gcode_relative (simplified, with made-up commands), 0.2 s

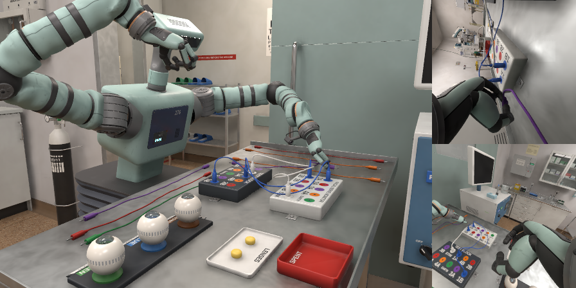R 380 -240 1192, 0 50 -87, 100 -1 0, 10, tips 14 23 90, 15 56 91, 5 36 63. L 636 128 909, 59 17 -78, -29 96 -1, 2, tips 15 -30 89, 16 -50 91, 6 -38 52. Base. Camera 858 -873 1194, -51 83 -21, 85 52 0

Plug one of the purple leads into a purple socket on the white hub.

T1 G91 G1 X0.0 Y0.0 Z0.0 A0.0 B0.0 C0.0 S10.1
T2 G91 G1 X-0.2 Y-11.1 Z25.5 A-1.8 B6.6 C3.7 S0.0
T2 M100 (index) 0.6 1.3 -0.7
